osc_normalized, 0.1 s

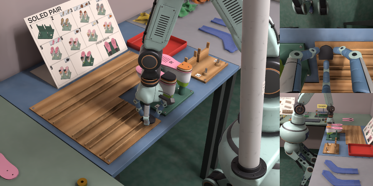R 293 128 25, 0 0 -100, 49 87 0, 42, tips 0 -29 146, 25 15 146, -25 15 146. Base. Camera -301 861 849, 52 -60 -61, -75 -66 1

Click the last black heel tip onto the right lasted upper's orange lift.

[0.000, 0.000, 0.000, 0.000, 0.000, 0.000, 0.42, 0.000, 0.000, 0.000, -0.014, -0.006, 0.000, 0.013, -0.006, -0.002, 0.000, 0.000, 0.000]
